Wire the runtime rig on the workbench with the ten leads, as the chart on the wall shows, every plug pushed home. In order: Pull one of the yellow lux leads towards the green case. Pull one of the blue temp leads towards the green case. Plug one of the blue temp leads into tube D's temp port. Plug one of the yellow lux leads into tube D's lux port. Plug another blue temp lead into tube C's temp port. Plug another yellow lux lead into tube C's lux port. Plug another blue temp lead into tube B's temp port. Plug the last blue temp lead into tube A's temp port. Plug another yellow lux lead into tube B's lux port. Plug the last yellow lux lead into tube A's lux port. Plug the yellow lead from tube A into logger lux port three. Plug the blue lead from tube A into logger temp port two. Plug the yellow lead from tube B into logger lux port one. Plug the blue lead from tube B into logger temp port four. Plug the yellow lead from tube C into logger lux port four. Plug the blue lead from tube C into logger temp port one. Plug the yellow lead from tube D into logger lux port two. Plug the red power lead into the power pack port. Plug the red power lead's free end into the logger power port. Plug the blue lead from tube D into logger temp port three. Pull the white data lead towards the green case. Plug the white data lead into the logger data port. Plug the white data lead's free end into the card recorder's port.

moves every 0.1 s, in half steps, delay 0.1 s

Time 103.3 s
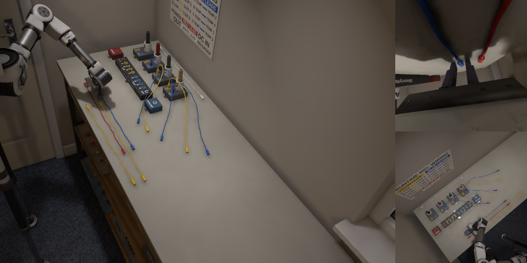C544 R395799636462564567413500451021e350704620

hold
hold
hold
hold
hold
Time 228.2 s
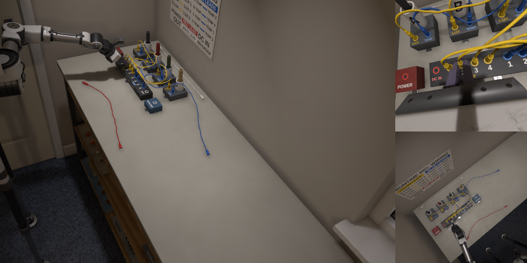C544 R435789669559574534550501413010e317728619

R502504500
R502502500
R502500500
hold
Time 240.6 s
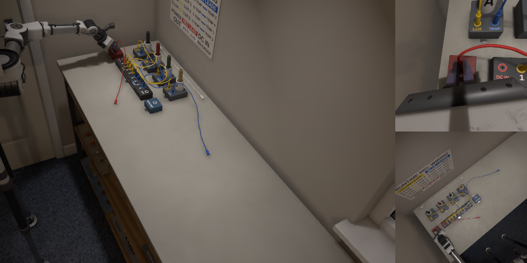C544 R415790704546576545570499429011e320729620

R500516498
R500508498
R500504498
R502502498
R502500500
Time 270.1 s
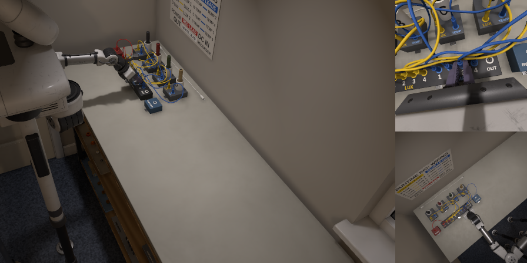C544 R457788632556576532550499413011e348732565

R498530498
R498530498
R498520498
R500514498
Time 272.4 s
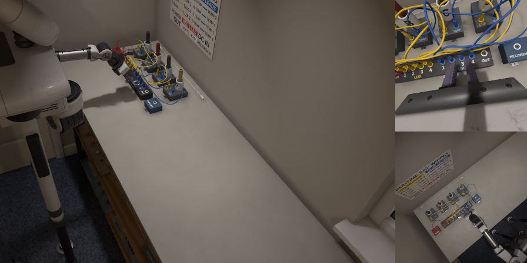C544 R450777627555577531550500413022e341726559

R524434446498522510500e509452503
R554460433498530514500e530464524
R571478433498532516500e546468537
R571490438498534516500e553470540
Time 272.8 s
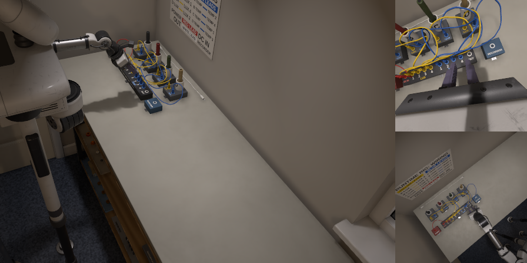C544 R453762616553581522535503406022e342715559

R566496445502534516500
R563498450503534518500
R564498456505532517500
R567498461504532516500e571480538
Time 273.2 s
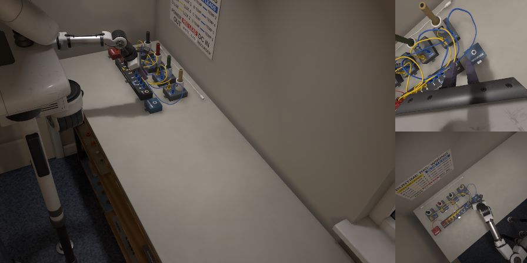C544 R468761603547588511510507401022e354710568

R568500467506534513500e572480533
R567500474508534513500
R568500481508532515500
R571500489510532515500
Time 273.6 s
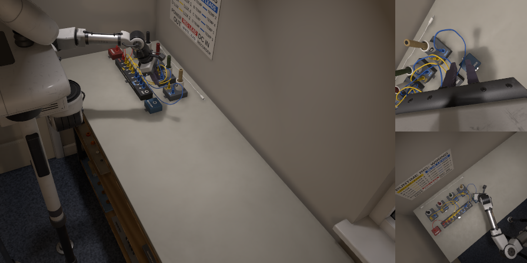C544 R482761596538592504484511402022e371706575

R573500501510532513500
R573502511512532510500e592496518
R572502521512534510500e589496513
R569500530514534510500e588502509
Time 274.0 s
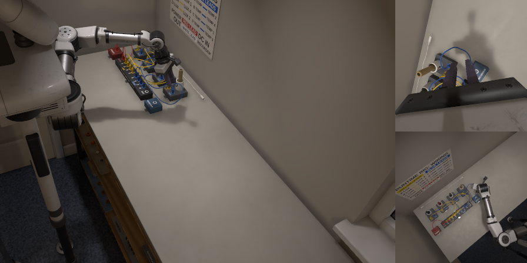C544 R498761596530595503459515410022e390705581

R567502540513532508500e584508505
R564506549515532508500e583512501
R565512555515532506500e583514497
R569520556515532506500
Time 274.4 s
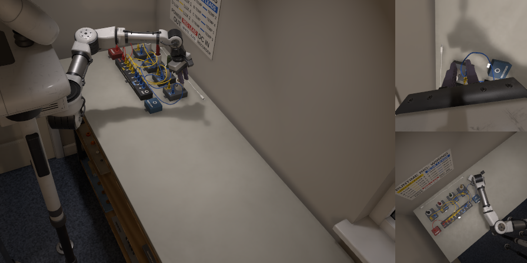C544 R513762604524597505437520425022e410706582

R570534558517532504500
R565554555517532504500
R554574546514524502500e565544488
R542586534510516500500e555546490
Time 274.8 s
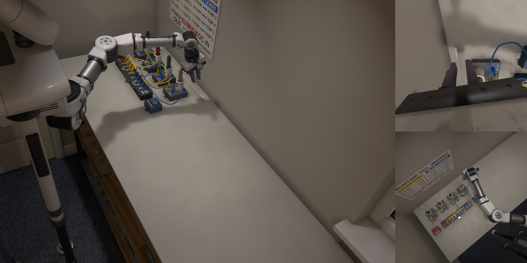C544 R527769616522597510420524445022e429714580

R524576523506508499500e529540493
R512560510
R503534506
hold
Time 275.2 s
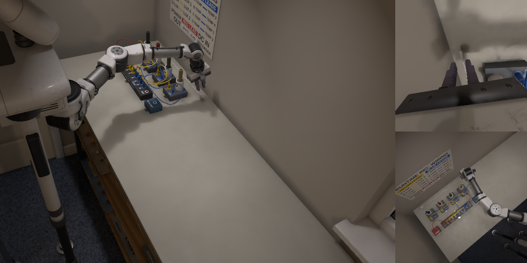C544 R534785620522597512415525453022e437722578

hold
hold
R509526505
R518554509500502500500
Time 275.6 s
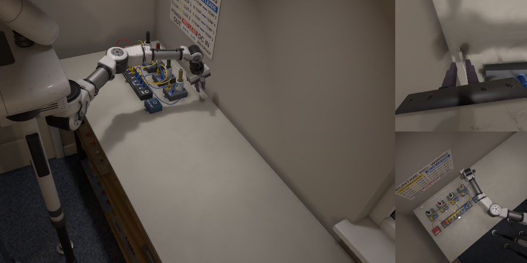C544 R534787621523597513416526453022e437723578

R517560507
R511548506
R507532503
R502520502
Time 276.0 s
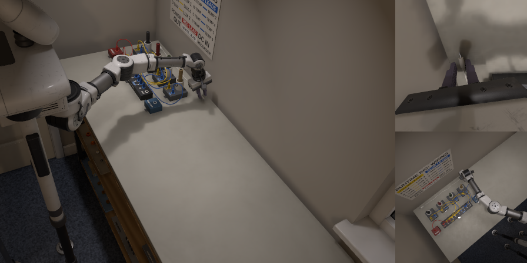C544 R537799622523597512415526454022e443730576

R502510500
hold
hold
R500506500500500500479
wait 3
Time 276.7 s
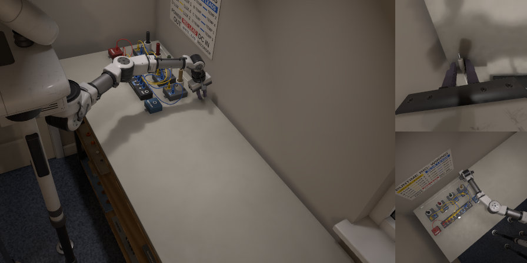C544 R537800623523597513415526454021e443732575

hold
R502504500
hold
hold
R491496491
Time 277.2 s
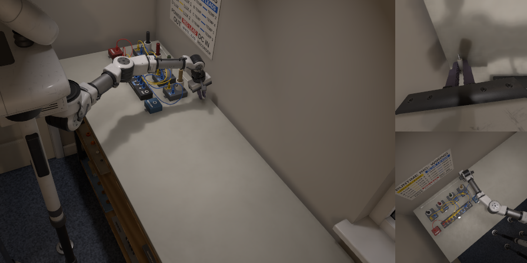C544 R537800623523597513415526454011e443732575

R479486479e458480519
R471476456e445468525
R473474431e444464521
R487482413497504505500e469472511
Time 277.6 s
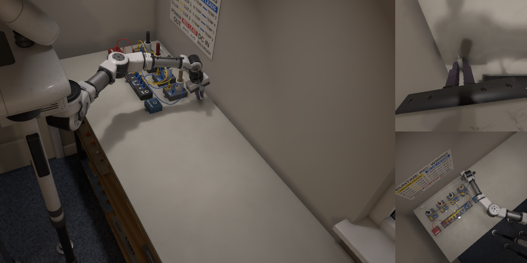C544 R534797618523596513415526454011e436728579

R503492400495508507500e494478501
R516496394494510511500e519486493
R518498392494512513500e531492489
R520496394492514513500e540492486
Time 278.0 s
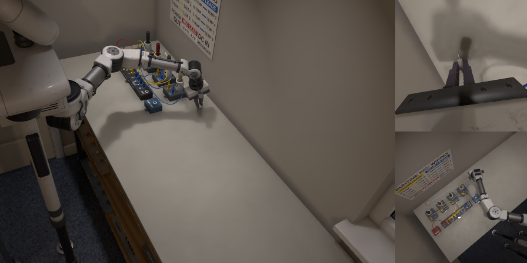C544 R533795597519598510412521457011e433723580

R520500394492514515500e546494481
R524498395494516515500e553490476
R522500395494516515500e557494473
R522498395494514513500
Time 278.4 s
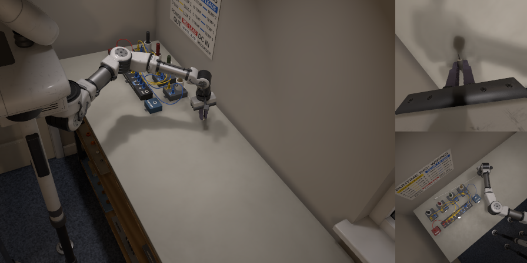C544 R537795574509600504406510466011e442721576

R522498395496510511500
R522500395497508509500e548502470
R523500397e550494468
R523500397498502502500e547494466
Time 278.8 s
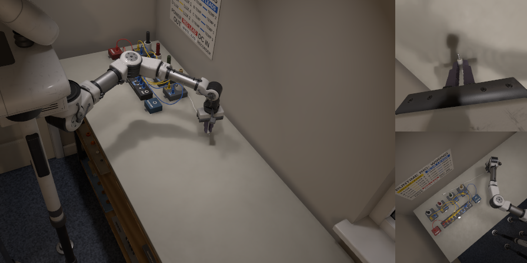C544 R542794551501600500403501474011e454721569

R523500397
R523502397
R523502397e548502458
R522502395e548498454
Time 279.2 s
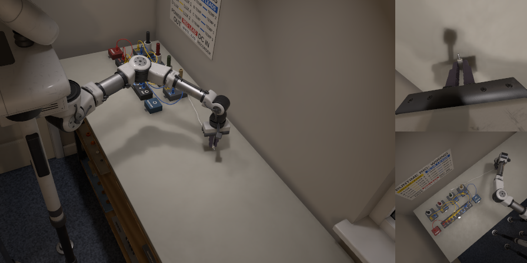C544 R547794529500600500403500475011e464721562

R523502397e549502450
R523504397e548504446
R523506397e548506442
R521508398e547510438
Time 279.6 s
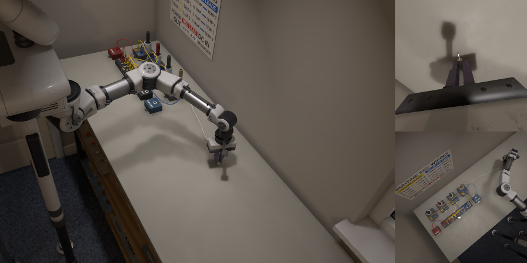C544 R552795506500600500403500475011e474721551

R521510400e543512437
R520512406e537510438
R518514416
R513516441
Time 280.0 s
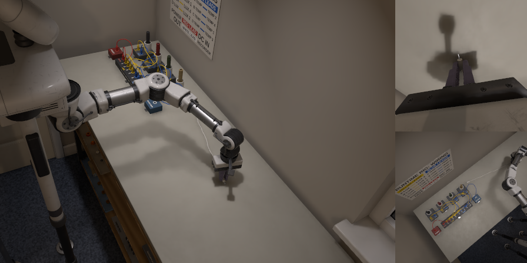C544 R556797484500600500403500475011e484723537

R509514464
R504508485
R501502496
hold
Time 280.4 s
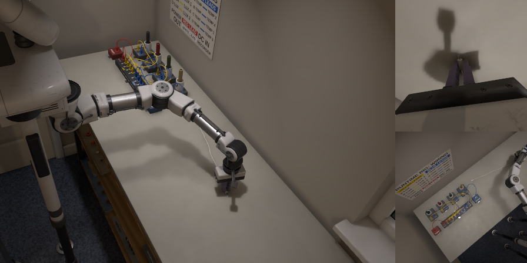C544 R558800475500600500403500475011e487726530

hold
R500502500500500500511
hold
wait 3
R500500500
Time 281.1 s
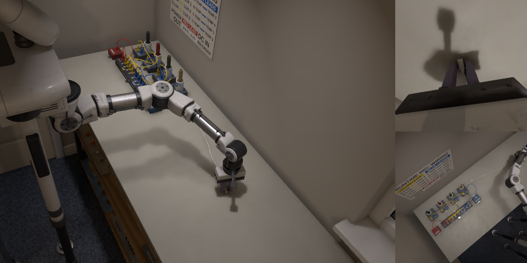C544 R558800475500600500403500475022e487726530

hold
hold
hold
R500478500
R500452500
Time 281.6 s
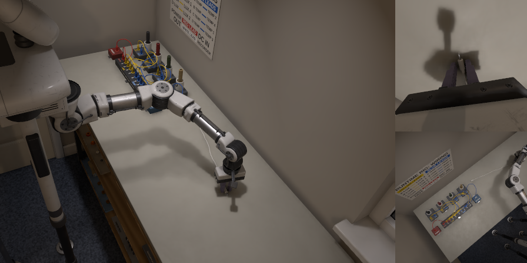C544 R558800475500600500403500475022e487726530

R500426500e496458503
R499412504e493448505
R492416529504500501500e486450516
R483432559509500503500e480456529
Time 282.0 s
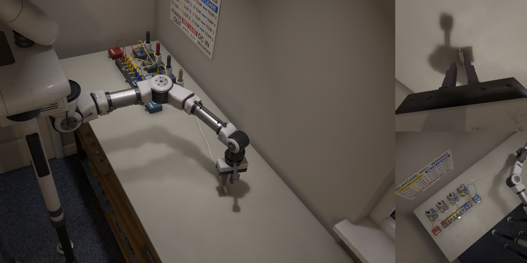C544 R558786476500600500403500475022e486718531

R477456585515500504500e476466538
R473476599519498505500e472472541
R472488606521498507500e472474539
R472492607523500507500e473476535
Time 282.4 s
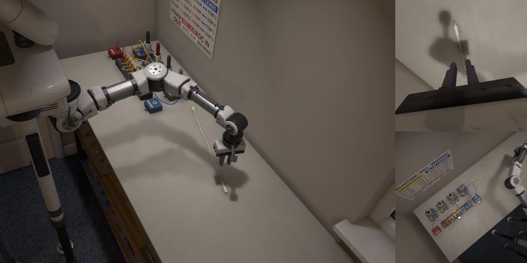C544 R553775492498599510403500475022e481710539

R470496608528500508500e474480530
R470498608530498510500e475478524
R470498608530498510500e477478522
R470500608529498508500e477480522
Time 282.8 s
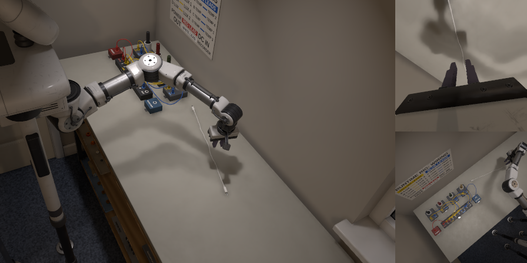C544 R547774516492595529403500474022e475705546

R470502610529498508500e479484519
R472502609530500510500e480488517
R472504606530500510500e482492517
R470508606529498508500e482494517
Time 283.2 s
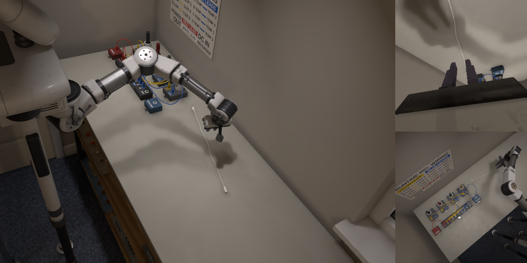C544 R541774540487586549404500473022e470702551

R472512606528498508500e482498517
R472514606526500508500e483502519
R473518601523500507500e481506521
R473526599519498505500e483510521
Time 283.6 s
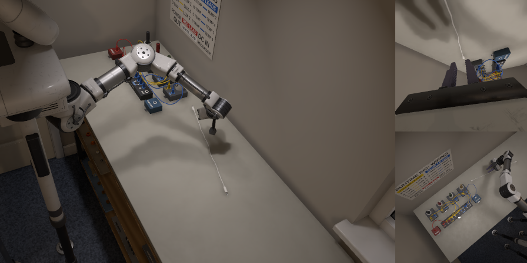C544 R535776563481573565404500473022e466701555

R474536595515500504500e483518523
R477544587510500502500e485524523
R483548561e489526518
R489544536e498524510
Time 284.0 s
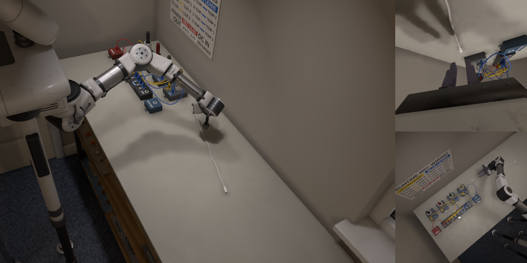C544 R529784584479565573404500472022e463705559

R494526515
R499508504
hold
hold
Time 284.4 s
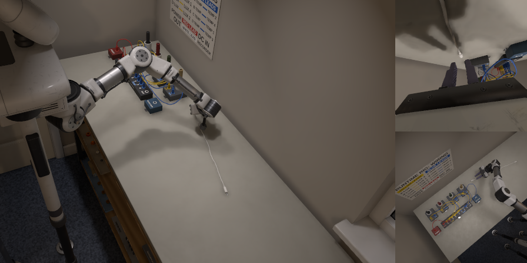C544 R528790589479565573404500472022e462708561

hold
R495514523500502500500
R489528544e485528521
R487536547500502500500e482540525
R491534534e485534519
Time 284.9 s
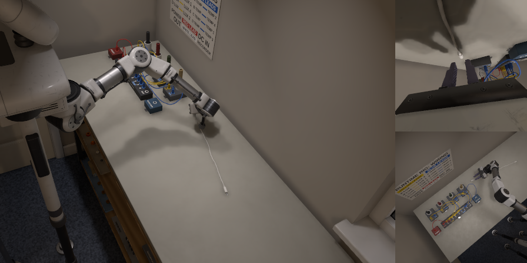C544 R527793593479564574404500473022e460711563

R493526519
R497516509
hold
R500504502
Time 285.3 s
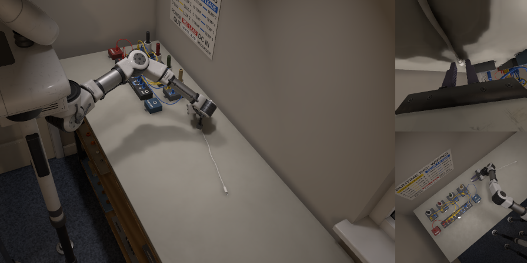C544 R525799598480565574404500473022e458716565

hold
R500500500
R500500500500500500479
hold
hold
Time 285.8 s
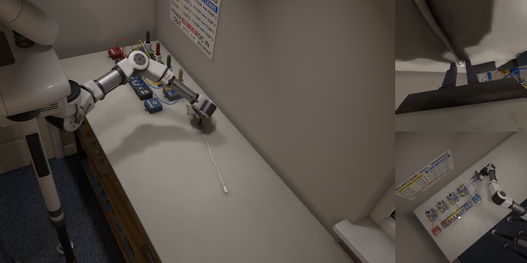C544 R525799598480565574404500473022e458717566

hold
hold
hold
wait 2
R500476498
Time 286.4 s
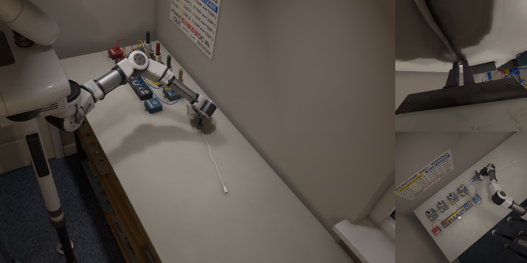C544 R525799598480565574404500473010e458717566

R498450498500498500500
R491430495491490497500
R485424492485480494500e477454506
R478430489479474493500e475458506
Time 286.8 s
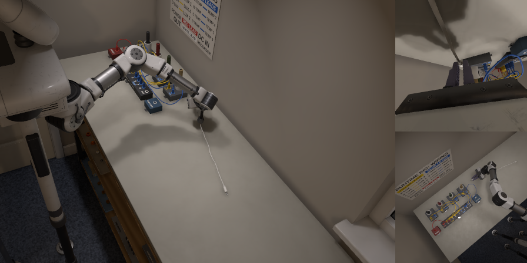C544 R524788598477568570405501469010e456711566

R474442486478472491500
R467454483478472489500
R464464479478472489500
R462474477478472489500
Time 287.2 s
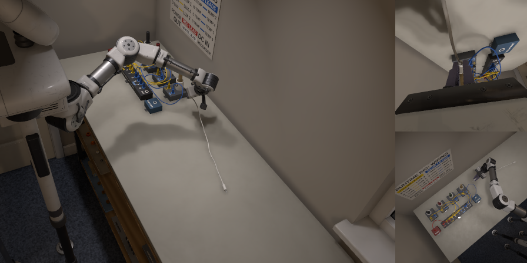C544 R518776594470580553413501450010e449704569

R460484476480470487500
R458492476479470485500e449490522
R458498476481472485500e446490520
R458500478483472482500
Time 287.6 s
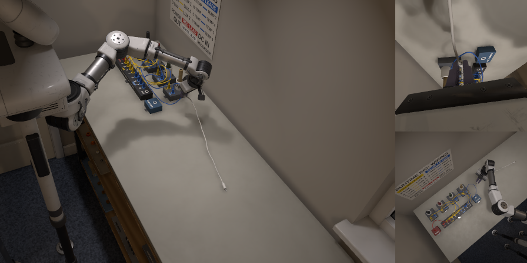C544 R509772589470589533426500432010e439701573

R458502480483472482500
R457502486483470480500
R456504491485470480500
R457504496485472480500
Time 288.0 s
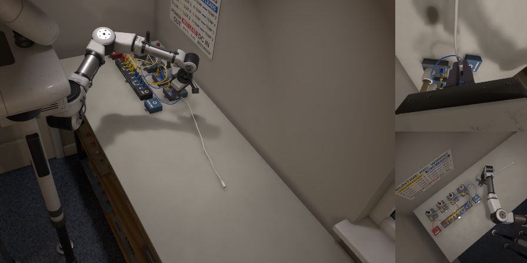C544 R500773585478596516443501418010e425701578

R458502500487472480500e421504512
R458502504488472477500e420504508
R458502506490472477500e416508505
R459504508490472477500e415512501
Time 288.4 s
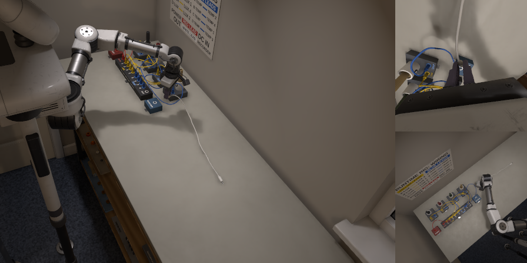C544 R491773585492600504462501408010e408703581

R459504510492472477500
R462502514494472477500
R462502516494472477500
R462504516494472477500
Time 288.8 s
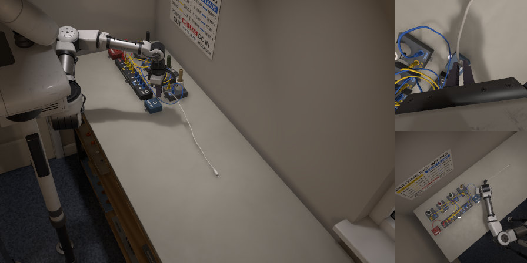C544 R482774588509600499483501402010e389706580

R462504518496472476500
R463502522500472476500
R463502522500472476500e421520472
R461504524502472475500e424518467
